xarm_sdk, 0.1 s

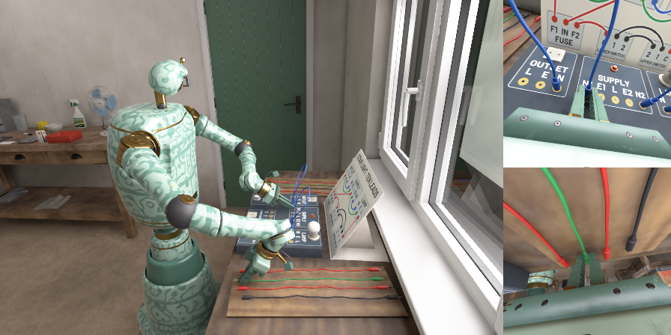R 428 -356 25, -57 -5 -82, 10 -99 -1, 10. L 560 55 63, 83 0 -55, 0 -100 0, 10. Base. Camera 623 -1115 717, -17 91 -37, 98 16 -7
right.set_servo_cartesian([428.3, -356.4, 25.1, -179.6, 34.6, 6.0])
right.set_gripper_position(80)
left.set_servo_cartesian([560.4, 55.0, 63.2, 179.8, -56.3, 0.3])
left.set_gripper_position(81)
base.move(0.0, 0.0, 0.0)

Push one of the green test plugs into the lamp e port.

right.set_servo_cartesian([427.8, -356.7, 32.2, -179.6, 34.7, 6.0])
right.set_gripper_position(0)
left.set_servo_cartesian([560.3, 55.7, 57.4, 179.9, -55.1, 0.2])
left.set_gripper_position(1)
base.move(-0.1, 0.0, 0.0)
